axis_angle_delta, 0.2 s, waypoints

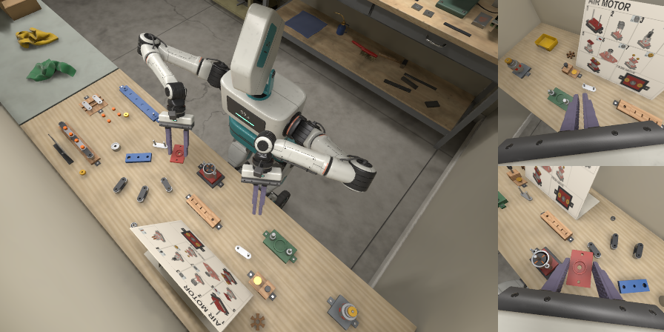R 412 -140 152, 43 28 -86, 56 -83 1, 55. L 411 287 223, 47 33 -82, 57 -82 0, 9. Base. Camera 700 456 1151, -38 -29 -88, -65 76 3

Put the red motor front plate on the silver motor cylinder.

right position: -1.3 3.0 0.0; rotation: 0.02 -0.02 1.00 13.2; gripper: 4.8
left position: 0.0 0.0 0.0; gripper: 1.0
base: 0.0 0.0 0.0
